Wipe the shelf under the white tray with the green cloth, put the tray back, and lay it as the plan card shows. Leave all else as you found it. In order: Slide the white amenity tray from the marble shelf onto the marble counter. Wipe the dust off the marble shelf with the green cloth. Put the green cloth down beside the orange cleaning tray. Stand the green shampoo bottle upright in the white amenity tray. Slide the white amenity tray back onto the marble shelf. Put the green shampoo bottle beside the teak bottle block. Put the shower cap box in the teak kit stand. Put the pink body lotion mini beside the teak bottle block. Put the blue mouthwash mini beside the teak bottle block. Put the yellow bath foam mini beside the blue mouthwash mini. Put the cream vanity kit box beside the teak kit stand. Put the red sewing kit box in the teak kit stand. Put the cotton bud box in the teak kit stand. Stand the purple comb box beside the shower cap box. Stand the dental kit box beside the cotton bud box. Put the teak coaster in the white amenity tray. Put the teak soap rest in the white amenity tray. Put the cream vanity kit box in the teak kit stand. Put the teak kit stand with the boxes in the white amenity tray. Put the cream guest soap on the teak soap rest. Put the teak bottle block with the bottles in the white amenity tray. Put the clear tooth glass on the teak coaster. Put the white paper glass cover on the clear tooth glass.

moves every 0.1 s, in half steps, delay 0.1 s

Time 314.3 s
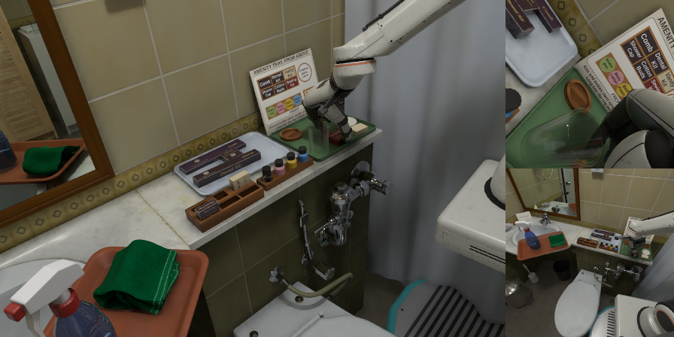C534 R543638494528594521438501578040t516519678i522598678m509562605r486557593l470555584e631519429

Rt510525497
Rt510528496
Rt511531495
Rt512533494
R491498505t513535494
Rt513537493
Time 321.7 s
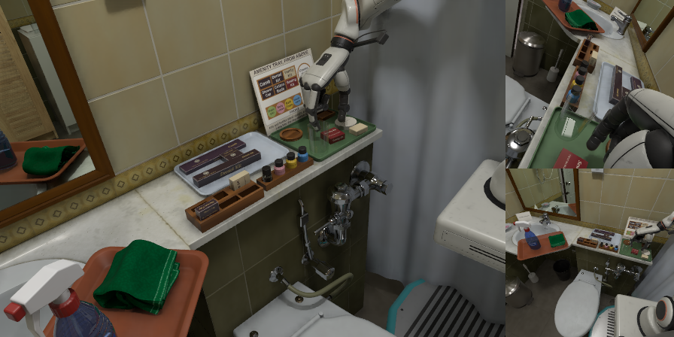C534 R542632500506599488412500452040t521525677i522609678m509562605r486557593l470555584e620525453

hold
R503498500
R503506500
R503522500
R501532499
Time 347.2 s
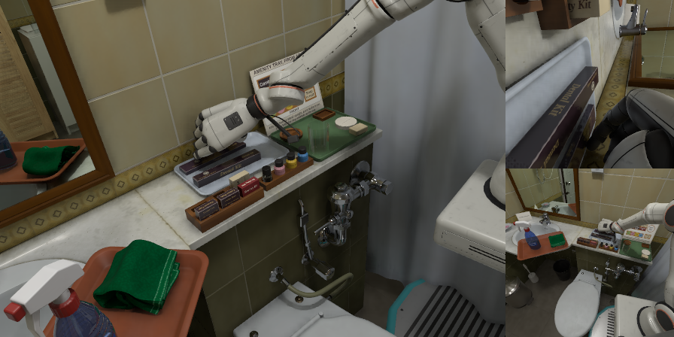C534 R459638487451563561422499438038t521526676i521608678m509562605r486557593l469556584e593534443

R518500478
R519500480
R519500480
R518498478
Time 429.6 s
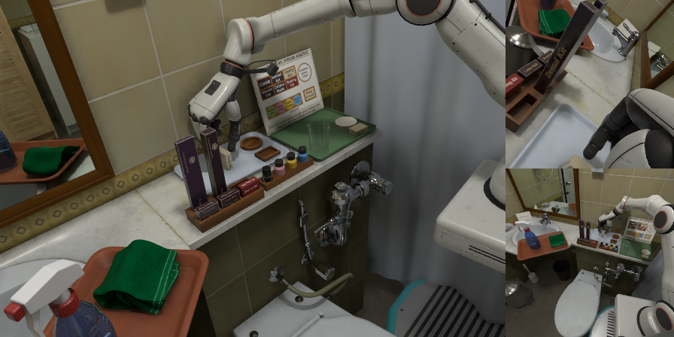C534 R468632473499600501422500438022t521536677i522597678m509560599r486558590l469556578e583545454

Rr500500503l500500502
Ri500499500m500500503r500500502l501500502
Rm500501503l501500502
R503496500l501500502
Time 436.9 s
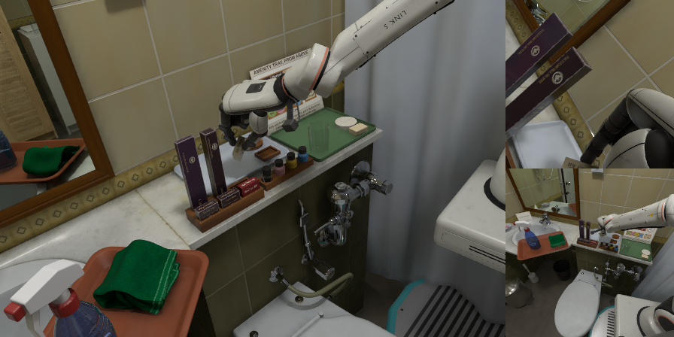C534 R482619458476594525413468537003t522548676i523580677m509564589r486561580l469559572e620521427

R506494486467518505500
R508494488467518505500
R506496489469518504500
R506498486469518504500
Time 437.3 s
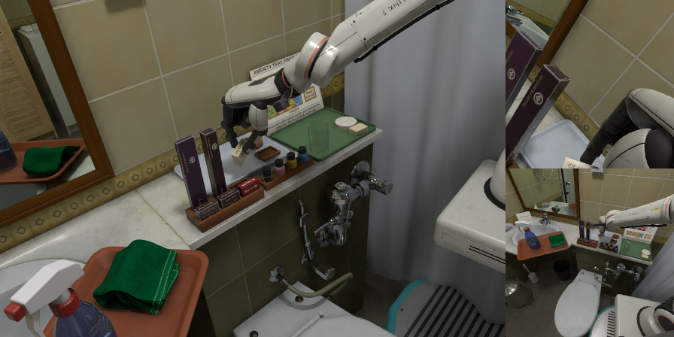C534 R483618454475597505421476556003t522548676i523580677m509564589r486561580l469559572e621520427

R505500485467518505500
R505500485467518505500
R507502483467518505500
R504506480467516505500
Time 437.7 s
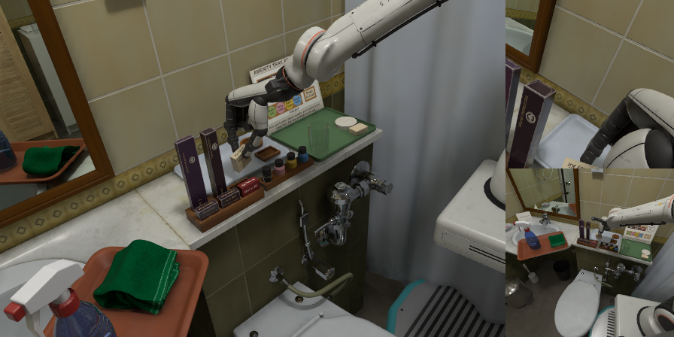C534 R483619449470594485430489571003t522548676i523580677m509564589r486561580l469559572e622520428

R501510480470516503500t502506499
R500512479473514500500
R500518482480508502500
R499526487489504499500
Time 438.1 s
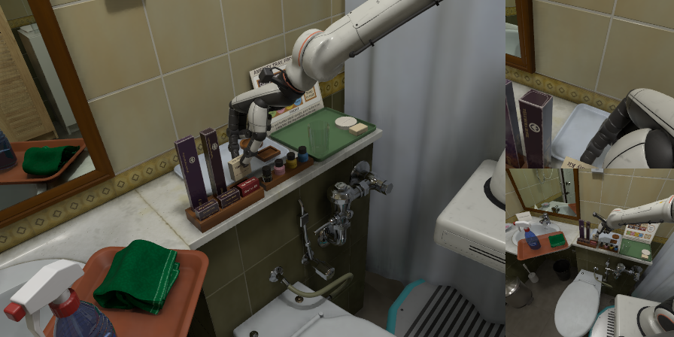C534 R483623444467590471437502577003t523548676i523580677m509564589r486561580l469559572e621520428

R500524494494502500500
hold
hold
hold
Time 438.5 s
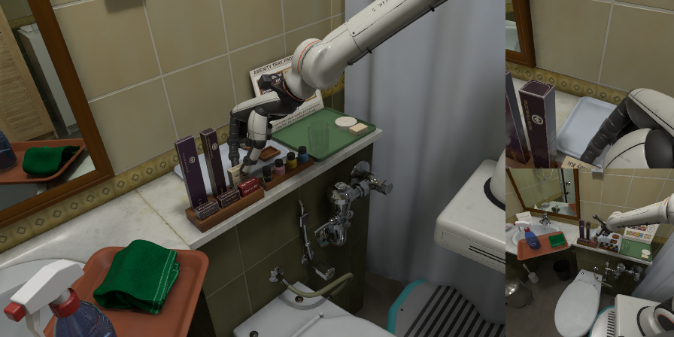C534 R482625443467589470437503578004t523547676i523581678m509564589r486561580l469559572e619521428

hold
R501498501504500502500
R501498501508500503500
R503498500508500503500
R503496500508502503500
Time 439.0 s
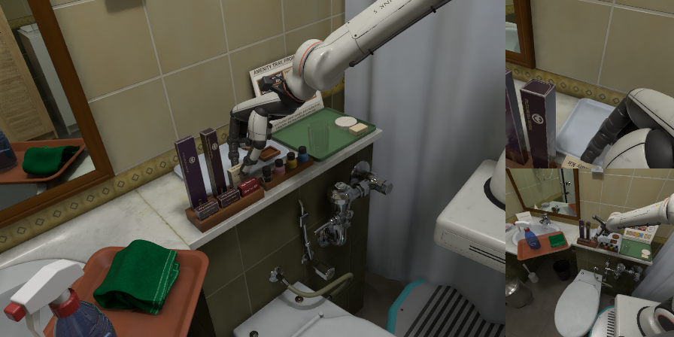C534 R482625444465590474437498578005t523547676i523582678m509564589r486561580l469559572e619521428

hold
R500498500501500501500
R501500501t500508498
hold
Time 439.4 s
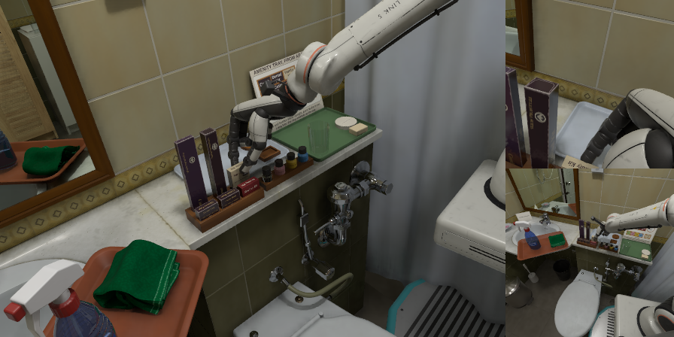C534 R482625444464590476438496578005t523547676i523582678m509564589r486561580l469559572e619521428

hold
R503502500
R503506500
R503510500
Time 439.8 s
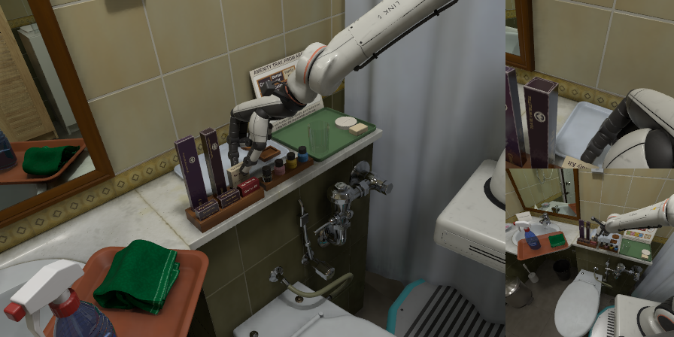C534 R482626444464590476437496578005t522547676i523582678m509564589r486561580l469559572e619521428

R503510500
R503510500
R503508500
R501508501
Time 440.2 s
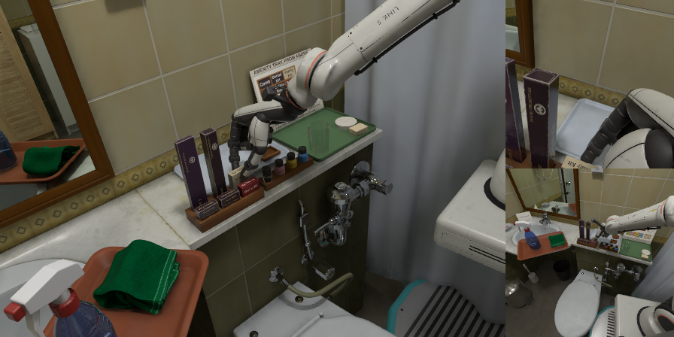C534 R482628444464590476438496578005t522547676i523582678m509564589r486561580l469559572e618521428

R501508501
hold
R503500500
hold
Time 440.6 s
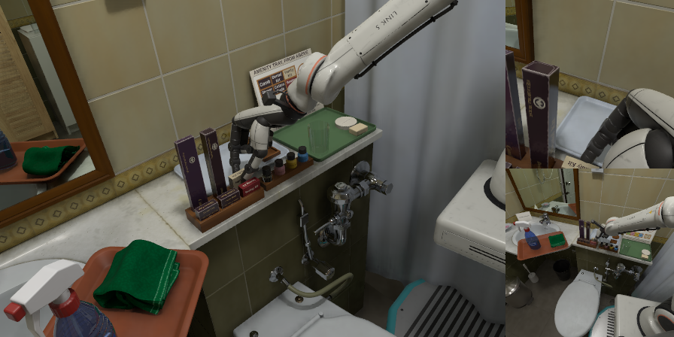C534 R482630444464590476437496578005t522547676i523582678m509564589r486561580l469559572e617521428

hold
Rt500506499i501495499
Rt500502500i500498500
Rt500499500i500500499
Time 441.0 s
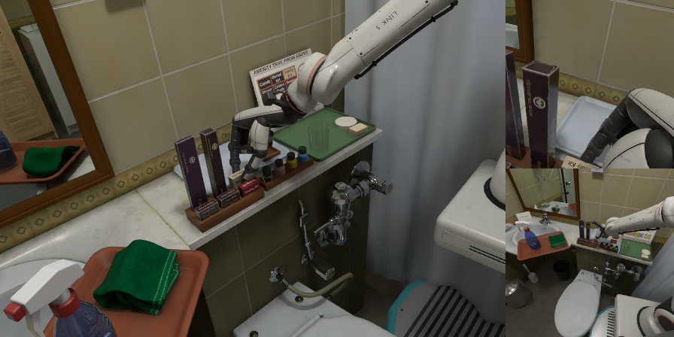C534 R482630444464590476438496578005t522547677i523582678m509564589r486561580l469559572e617521428

Rt500498500i500501500
Rt500498500i500502500
Rt500497500i500502500
hold
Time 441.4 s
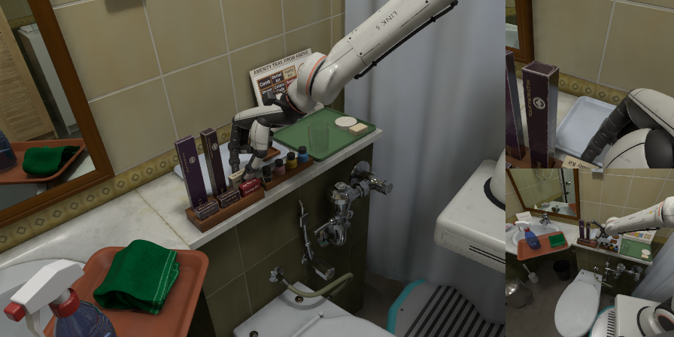C534 R482630444464590476438496578008t522546677i523585678m509564589r486561580l469559572e617521428

Rt500497500
hold
Rt500497500
R503496500
R504486502
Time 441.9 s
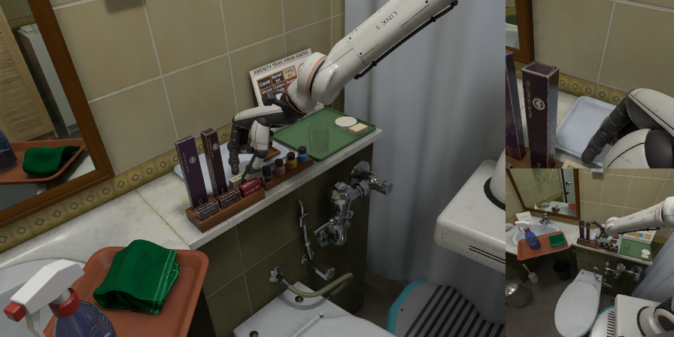C534 R482630444464590476438496578010t522543676i523585678m509564589r486561580l469559572e617521428

R505472503
R507460505t500501500i499502500m500500503r500499502l500499502
R508460503t500503500m500498507r500496505l500498505
R505472503i499502500m500496508r500497509
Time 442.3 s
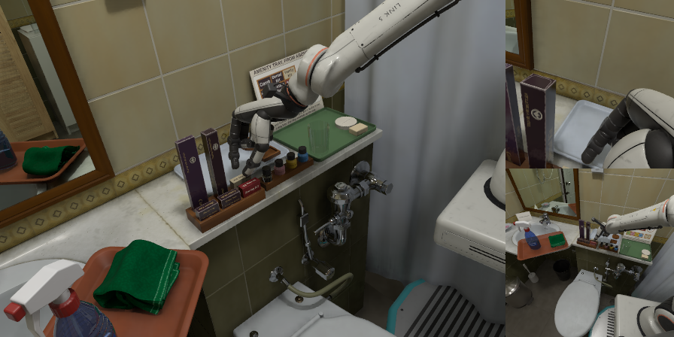C534 R483623445464590476438496578011t522543676i522587678m510563592r486559582l469558575e622520428

Ri500501500m499500507r500500506l501498507
Rt499500500m499501506r500500504l501500505
Rm499501507r500500503l500501504
R501496499t499496500i499503500m500499505r500500503l500500502
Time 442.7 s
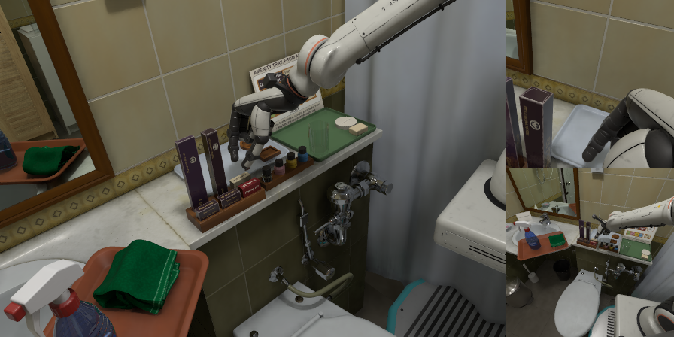C534 R483622445464590476438496578010t522545676i522588678m509562600r486558589l469557581e622520428

R502488496501500499500t500491500i499509500m500500503r500500503l501500502
R498482491502500496500t500486500i499514500m500500502r500500503l501499501
R492484485503500495500t500484500i500517500r500499502l501499501
R488492481505500493500t500483500i500517500l500499501
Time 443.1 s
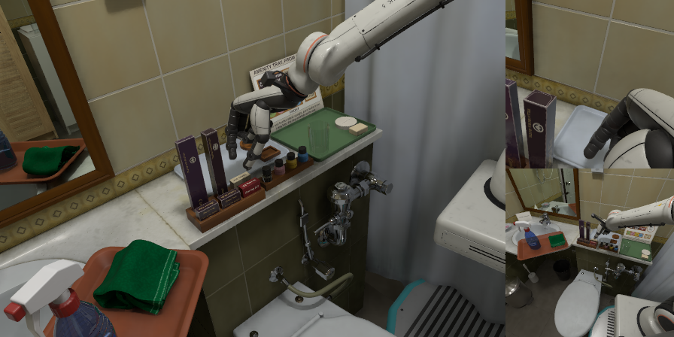C534 R483619443466591477438496578027t521533676i521600678m509562605r486558593l470556583e622520427

R487498477505500493500t500485500i500514500
R487500477503502495500i500509500
R487502479503502495500
R487506479505500493500
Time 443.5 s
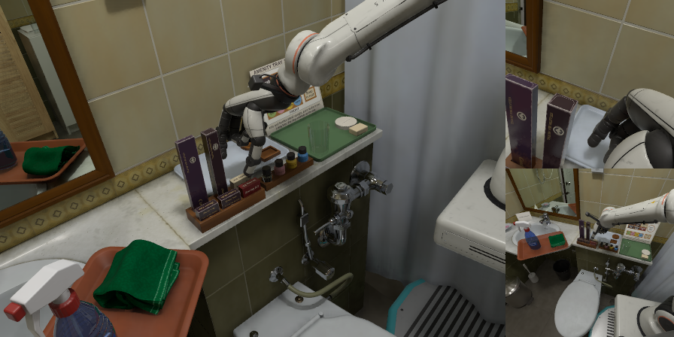C534 R479620438471594481438497579052t521516676i522617678m509562605r486557593l469555584e617521426

R487508479505500493500
R488510481503500495500
R490512482502500496500
R492516485502500496500
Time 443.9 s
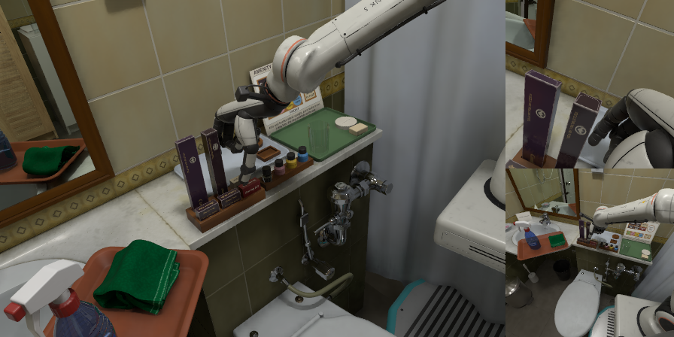C534 R477622434475595483438498579053t521516676i522617678m509562605r486557593l469555584e612523425

R495520491502500496500
R499520496
R501512499
hold
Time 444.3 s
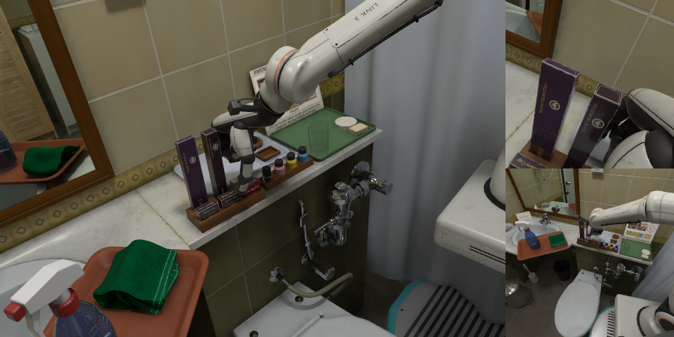C534 R476627432478596484438498579053t521516676i522617678m509562605r486557594l469555584e609524424

hold
R504514499500502500500
R503530497501504501500
R503540497
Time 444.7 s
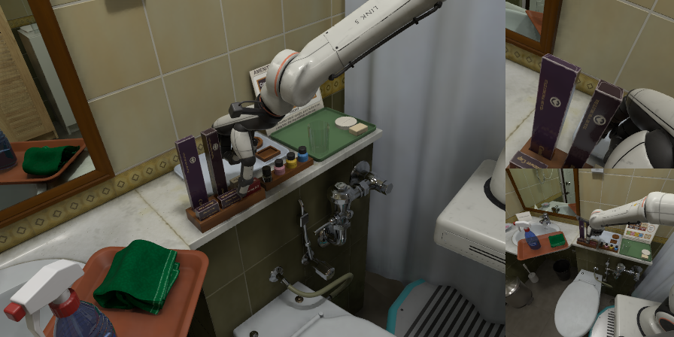C534 R476629432477596484439498579053t521516676i522617678m509562605r486557593l469555584e608524424

R504540499
R503536500500500500500
R503526500
R503514500
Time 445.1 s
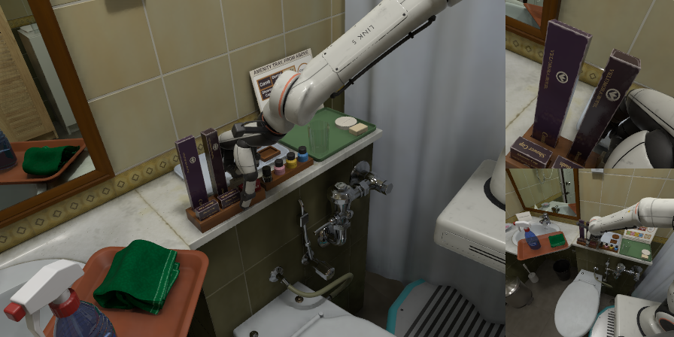C534 R476638432477596485439498580053t521516676i522617678m509562605r486557594l469555584e604526424

hold
hold
Rt500507500i500498500
Rt500509500i500495500
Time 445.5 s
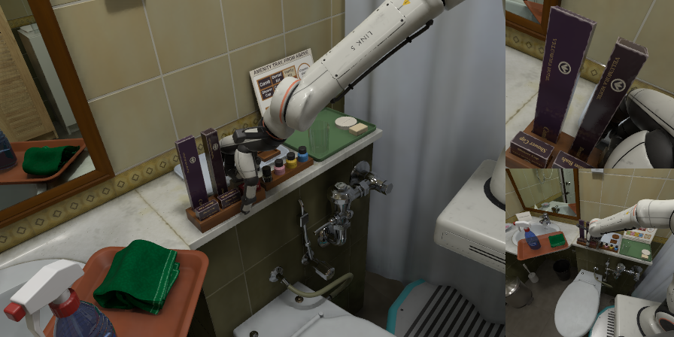C534 R476639432477596485439498580051t521517676i522617678m509562605r486557593l469555584e604526424

hold
Rt500504500i500495500
Rt500498500i500495500
Ri500495500
